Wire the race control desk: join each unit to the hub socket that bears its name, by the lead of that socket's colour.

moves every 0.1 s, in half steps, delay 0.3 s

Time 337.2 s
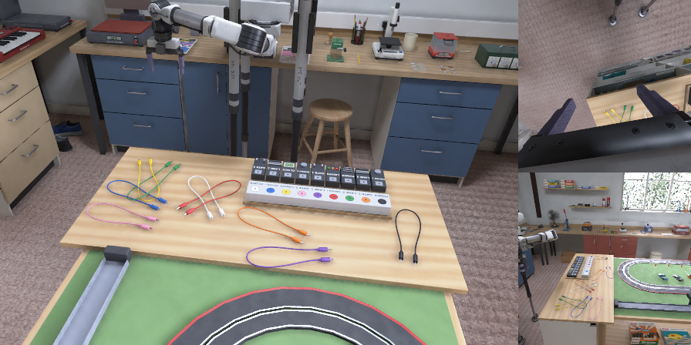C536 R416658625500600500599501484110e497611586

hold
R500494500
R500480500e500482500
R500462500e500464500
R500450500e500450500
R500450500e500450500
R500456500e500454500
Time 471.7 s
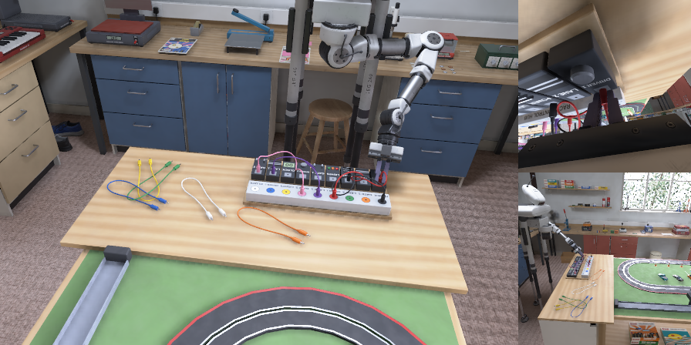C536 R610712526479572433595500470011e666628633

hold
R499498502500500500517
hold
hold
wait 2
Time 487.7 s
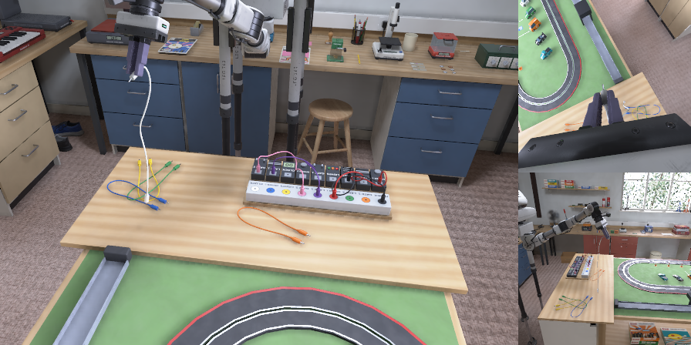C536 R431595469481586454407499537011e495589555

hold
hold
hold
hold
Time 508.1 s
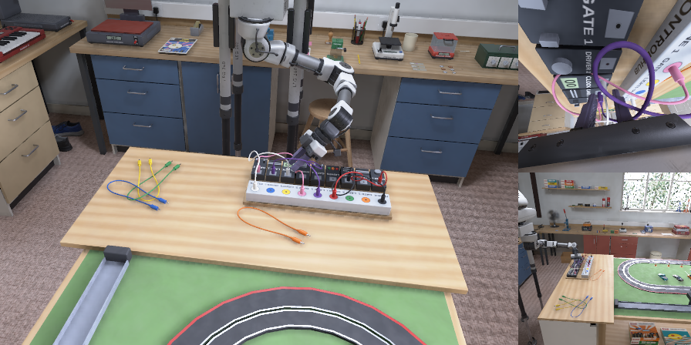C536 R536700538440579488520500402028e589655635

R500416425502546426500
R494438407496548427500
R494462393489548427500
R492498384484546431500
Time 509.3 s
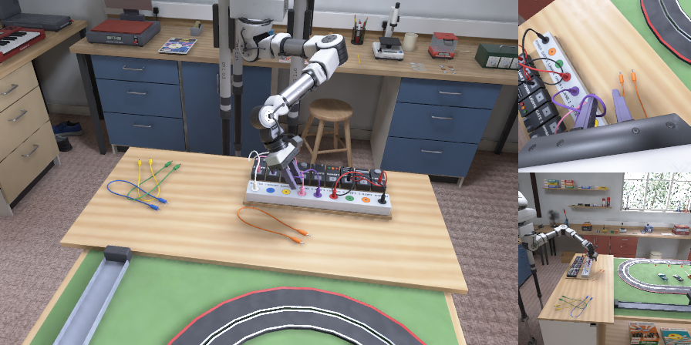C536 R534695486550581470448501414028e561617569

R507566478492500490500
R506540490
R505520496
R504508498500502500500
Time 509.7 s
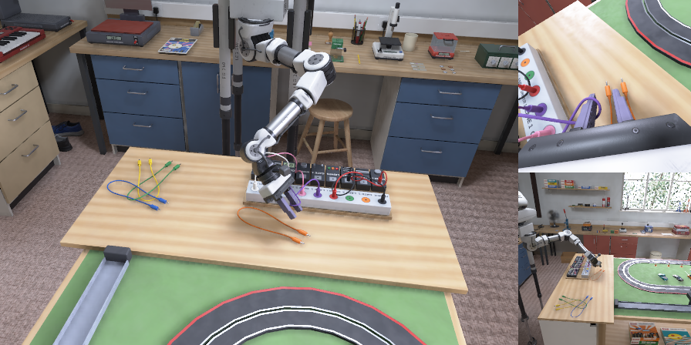C536 R535711478560571462446500416029e553628561

R504504498
hold
hold
R521520485501502503500
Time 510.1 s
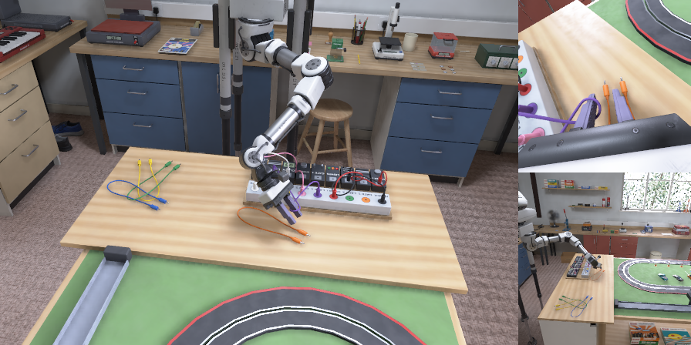C536 R535713477560570462446500416029e552630561

R536536476502504504500
R537544474
R527538479
R519532481500504500507
R516528482
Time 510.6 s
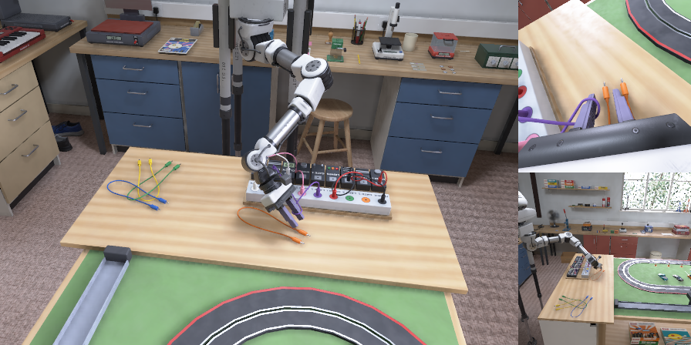C536 R538717476559571462446500416031e552633561

R514522481
R514518481499508502490
hold
hold
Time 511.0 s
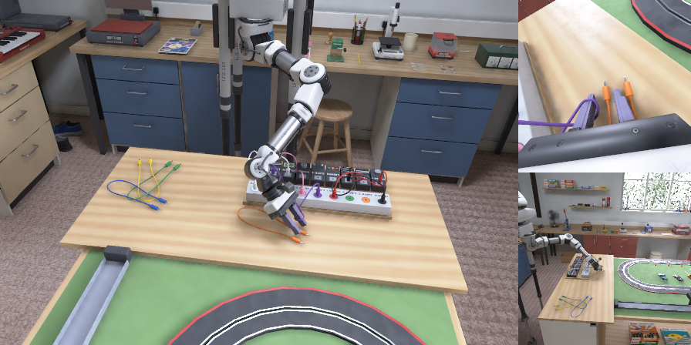C536 R539722476560571464448501415032e551636560

hold
R515510479499506502474
hold
hold
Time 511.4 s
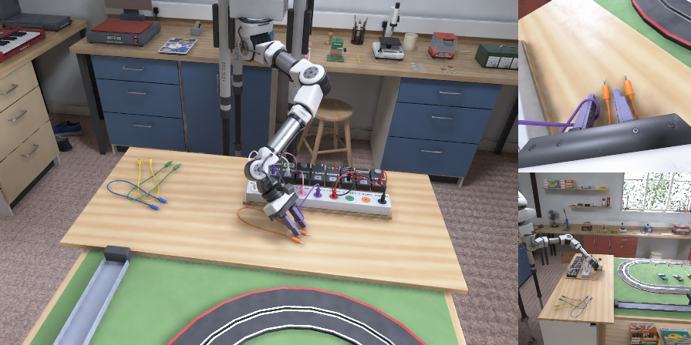C536 R539723476560571463447501415026e551637560

hold
R513510482
hold
hold
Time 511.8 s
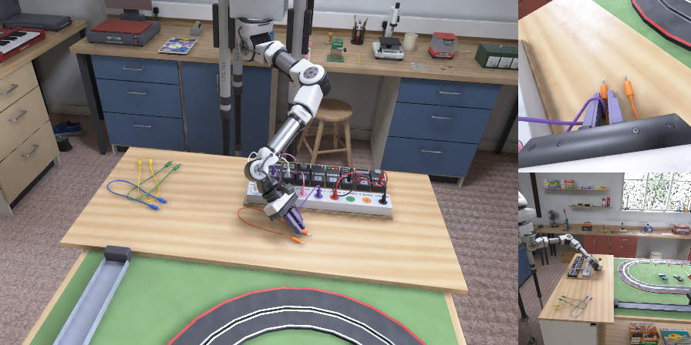C536 R540722475560571463447500415012e551637560

hold
R505498496501504503500
R505482496501506503500
R504460498502508501500
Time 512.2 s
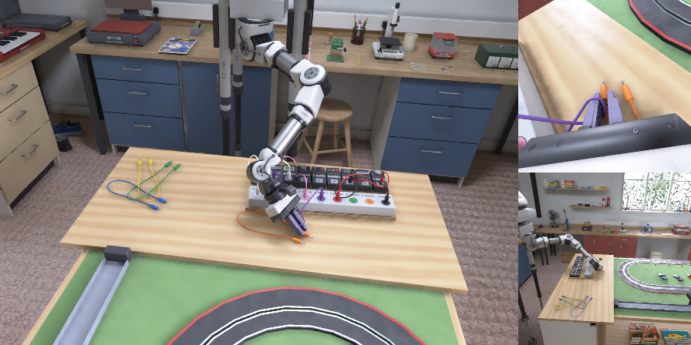C536 R541723473560571462446500416012e552637560

R500444500502510501500
R494436501502510504500
R491434504502510504500
R487424506502512504500
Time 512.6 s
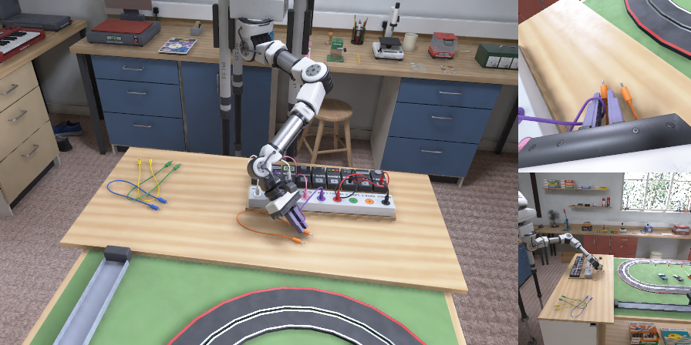C536 R540717473558571460443500418012e554631562

R485410509503514502500
R482390510503516502500
R478376510503518502500
R475368510502518504500e513414536
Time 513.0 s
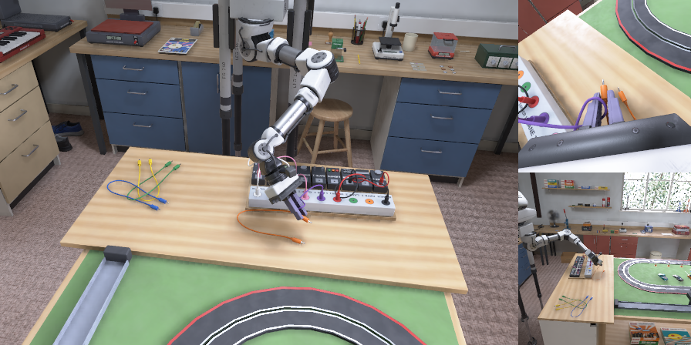C536 R538702474553572456436500423012e558621566

R470362507502518504500e516434536
R460350501502520504500e513450532
R455348505503518502500e514478523
R455340508503518502500e508480517
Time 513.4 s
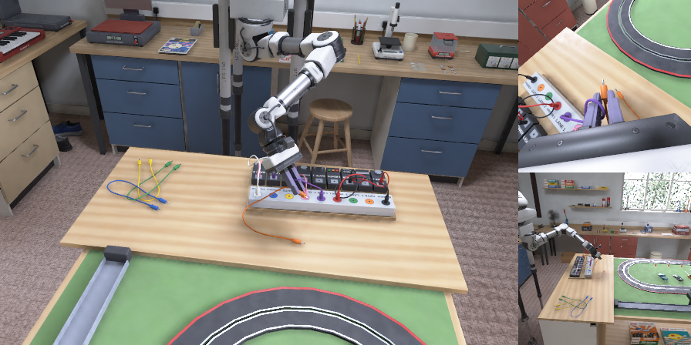C536 R535680477547574452428500430012e562606573

R465330514502516501500e503478514
R472332518504516500500e494464513
R474334519506516501500e489472503
R474334515506518501500e482464498
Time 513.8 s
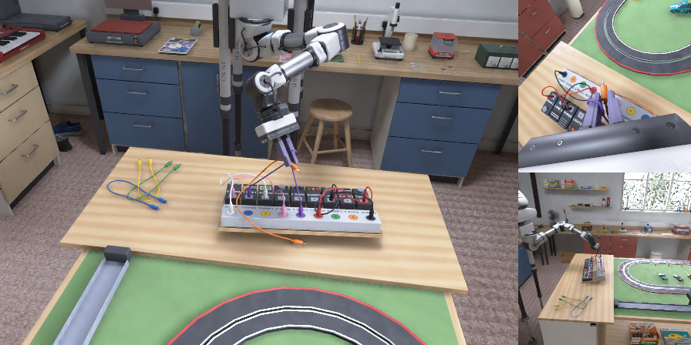C536 R526654477537577448420499441012e564604577

R472314515507518504500e472454496
R482346491507518504500e460446489
R487350475507520504500
R503380464507520500500
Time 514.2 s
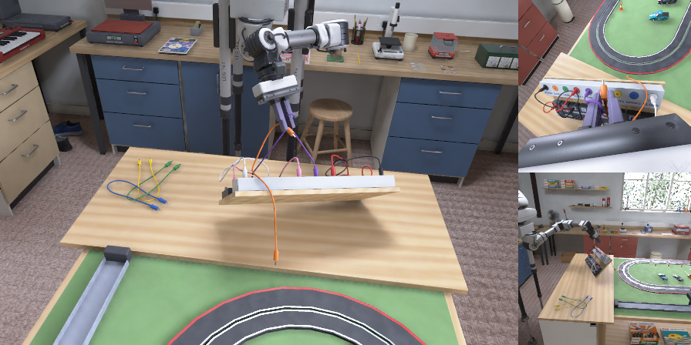C536 R523628479530580448413500450012e563599577

R513390464504520500500
R518400476504518500500
R515408479502516501500
R523444467503512499500
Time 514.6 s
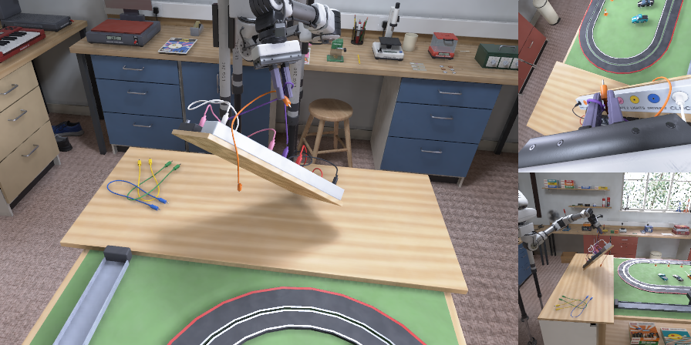C536 R520607473520584449407499462012e553592573

R526438466503512499500
R525446464503512499500
R516448467500512500500
R506462483501508498500
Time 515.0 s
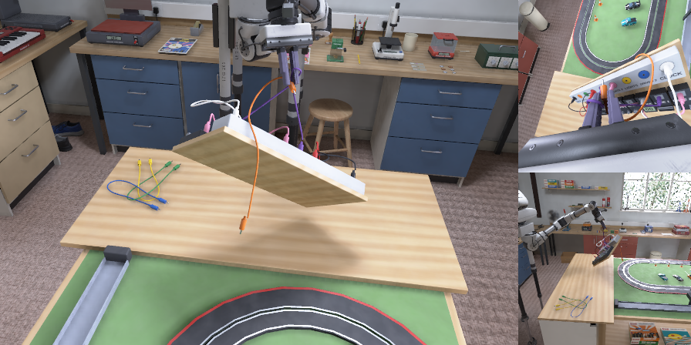C536 R524599465514586451404499472012e545590568

R502470489498506499500
R498468499
hold
hold
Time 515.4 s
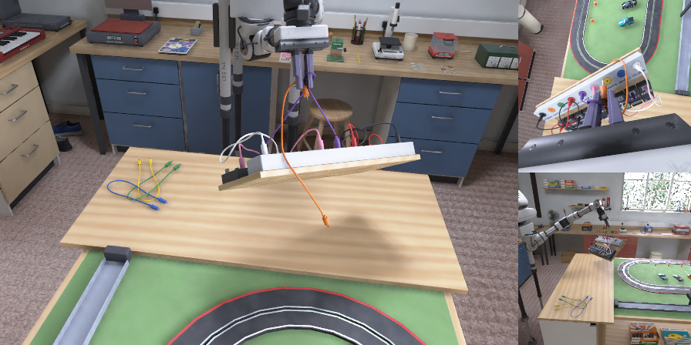C536 R529597457510588453402499478012e536590563

hold
R503462514498500496500
R507462516
hold
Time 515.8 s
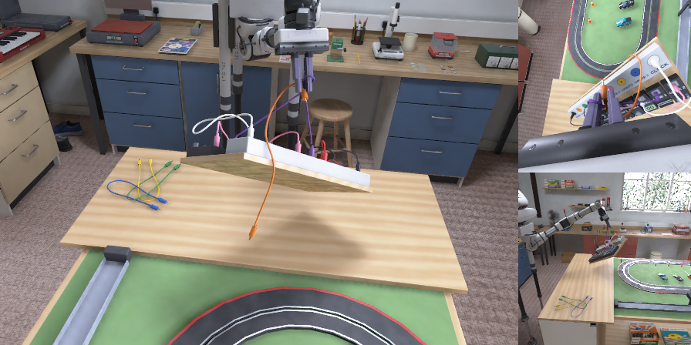C536 R527597455508588452402498480012e535590562

hold
hold
hold
hold
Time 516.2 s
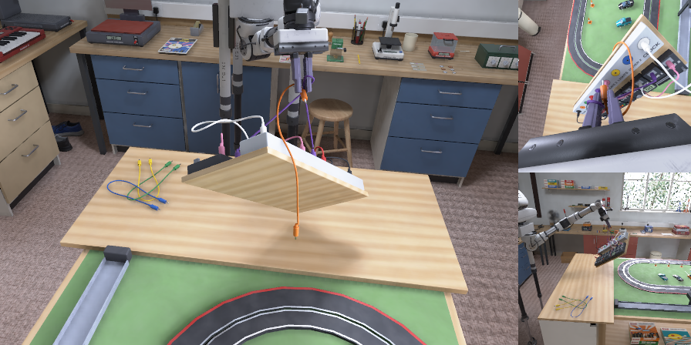C536 R528598455509588453402499480012e535590562

hold
hold
hold
hold
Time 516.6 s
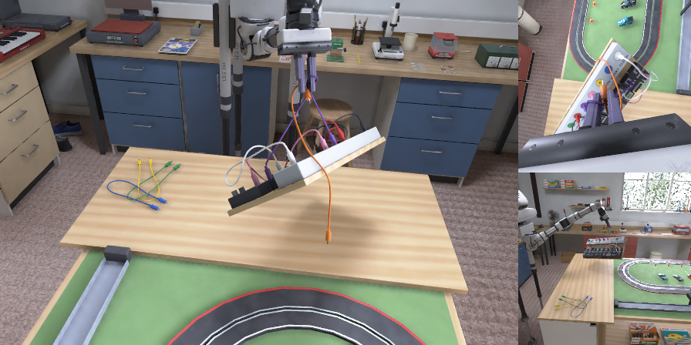C536 R530597456509588453402499479012e535590562

hold
hold
hold
hold
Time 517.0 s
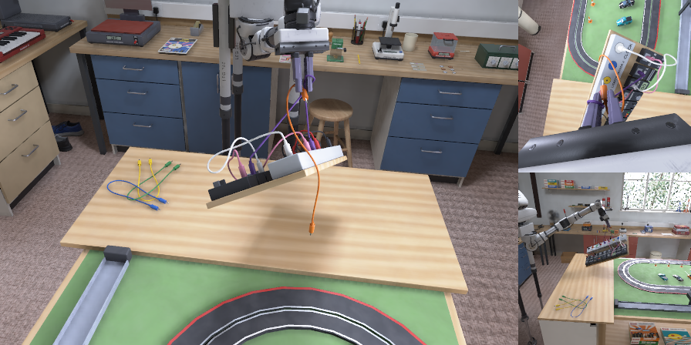C536 R528597455508588453402498480012e535590562

hold
hold
hold
hold
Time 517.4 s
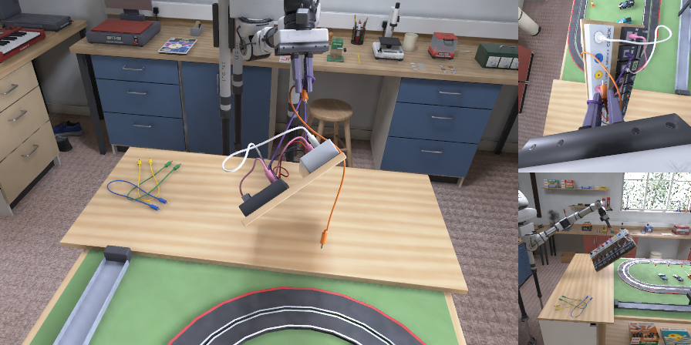C536 R529598455509588452402499479012e535590562

hold
hold
R503526495
R505530492
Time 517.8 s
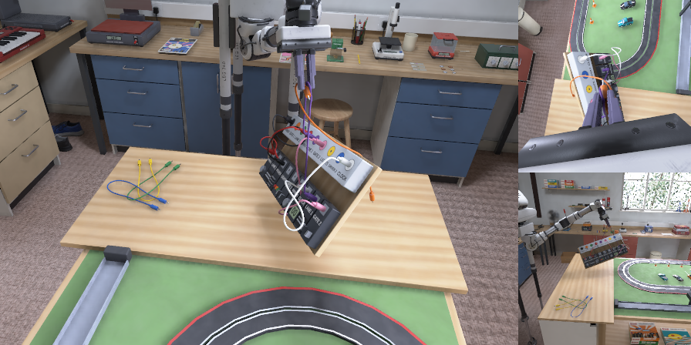C536 R528594457509587452402499480000e534588563

hold
hold
hold
hold
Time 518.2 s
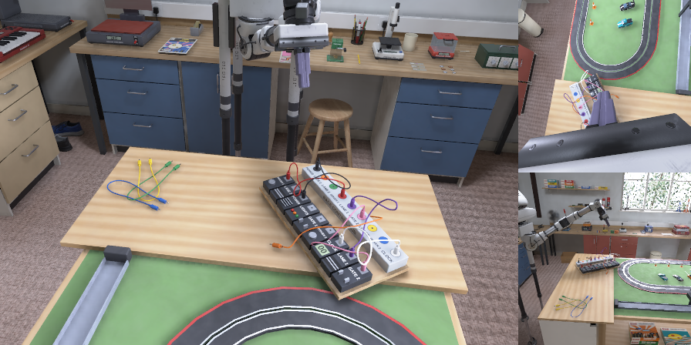C536 R529596456510587452402500479000e535590562

hold
hold
hold
hold
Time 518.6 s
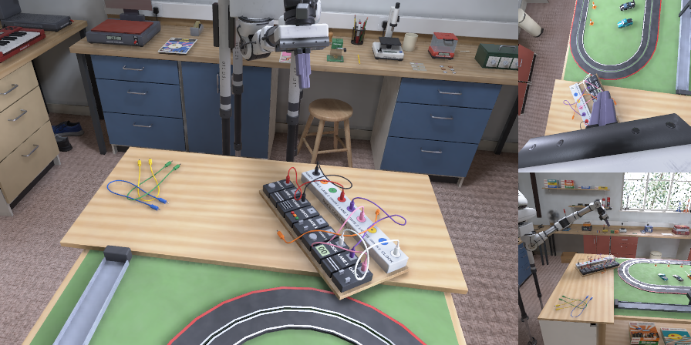C536 R529596457510587452402499479000e535590563

hold
hold
hold
R498524503504498500528
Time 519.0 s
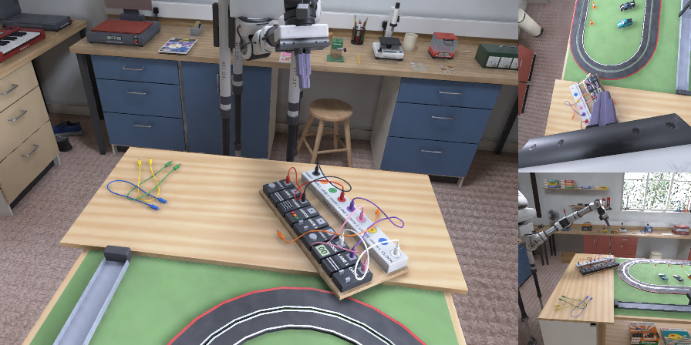C536 R529596457510587452402499479000e535590563

R496552507508496503500
R494594513514494504500
R494620517518492504500
R490636520523492505500
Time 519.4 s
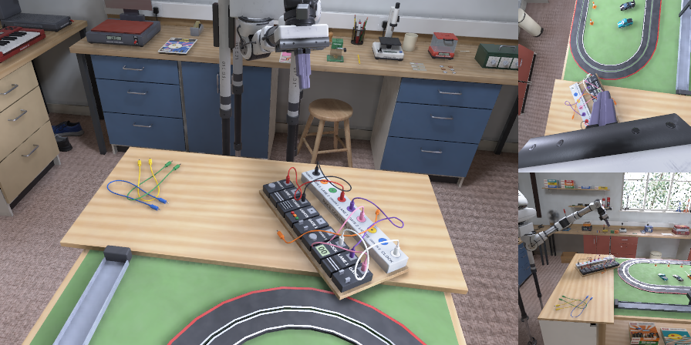C536 R528598457510588453402500479000e537592562

R490638520522492507500
R490638520522492507500
R492638521522492507500
R490636520522492507500
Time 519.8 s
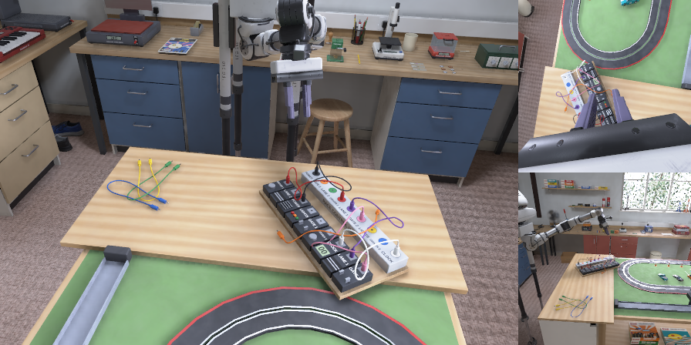C536 R527622460509593465404500473028e545603562

R491636518519492507500e512574491
R491636518519494507500
R492636516519494507500
R492636514517494506500
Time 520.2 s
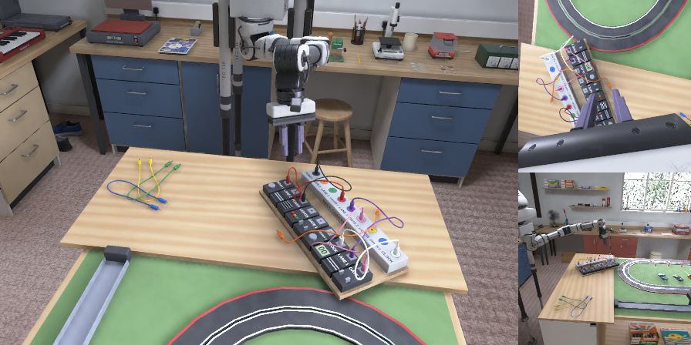C536 R525650464507598480405500468028e549616560

R493636512515494507500
R496636510511496505500
R499634506510498504500
R498626503508500503500
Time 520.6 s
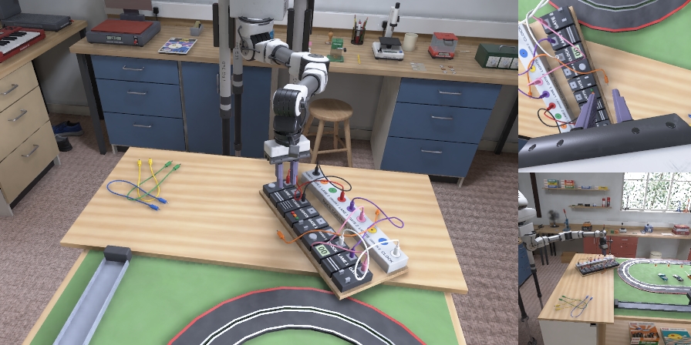C536 R523678467503600492407500464028e548630558

R496610502505500503500
R499582502503500502500
R500554500
R501524498
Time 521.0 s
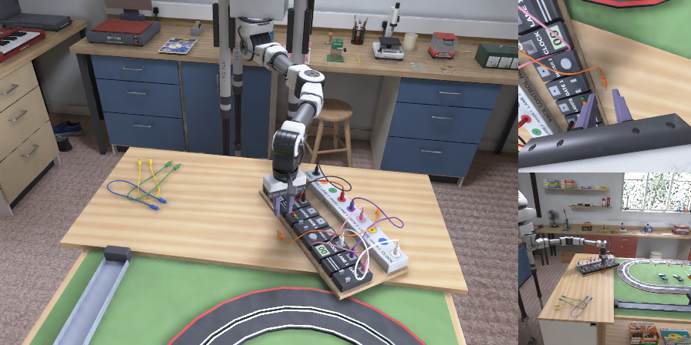C536 R523704468500600499407500462028e545643557

R500508500
hold
hold
hold
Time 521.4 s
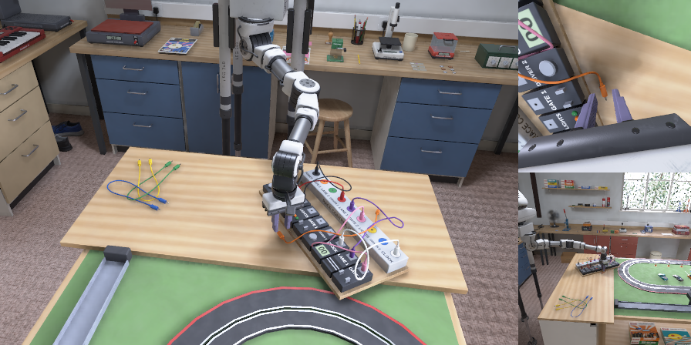C536 R523714468499600500407500462028e543646556

R502518504500498500500
R503534507500496500500
R503544507
R501536503
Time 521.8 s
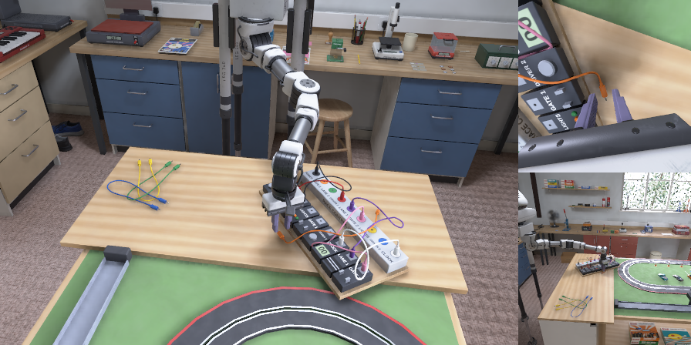C536 R523715469499600500408499462028e543646556

R499530502
R500522500
R500512500
hold
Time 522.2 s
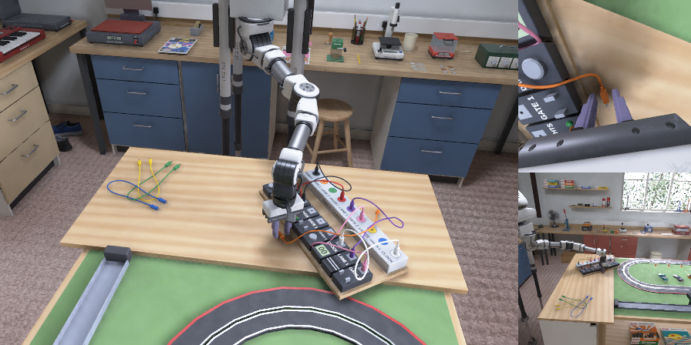C536 R523722470499600500408499461028e543650557

hold
R500500500500500500472
hold
hold
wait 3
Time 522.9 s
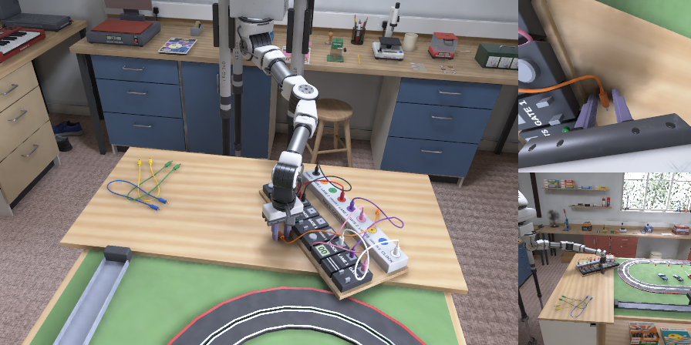C536 R523724470499600500408500461028e542651557

hold
hold
hold
hold
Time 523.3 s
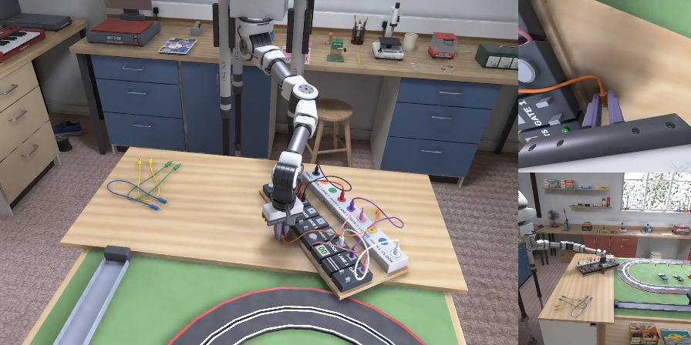C536 R523724470499600500408500461012e542651557

R500482500498500499500
R501464498
R501438498497500498500
R503420499497500498500
R507410500493500496500
R514408500492498497500
R523412498490500496500
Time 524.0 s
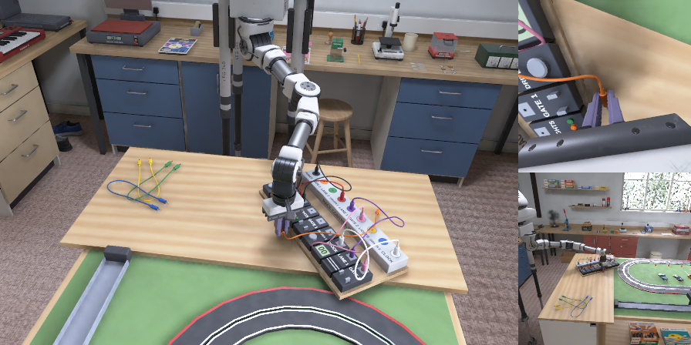C536 R523716469501600498408500461012e546646558

R534414495489500495500e532464520
R541418495487500494500
R546420494485500493500
R551422494485500493500
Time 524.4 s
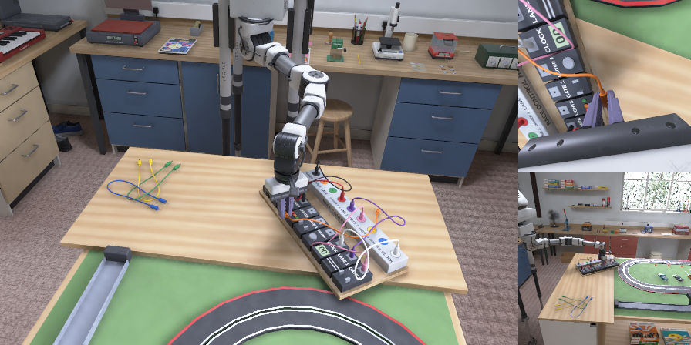C536 R526697469503600492408500461012e552637561

R553424495484500492500
R555424494484500492500
R555426494484500492500
R556426493484500492500
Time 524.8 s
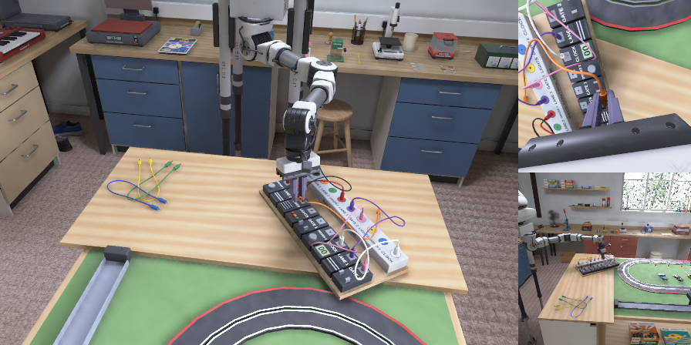C536 R536681468507598482408500460012e559630566

R556426493481500493500
R558426494481500493500
R560426495482500491500
R558426494482500491500
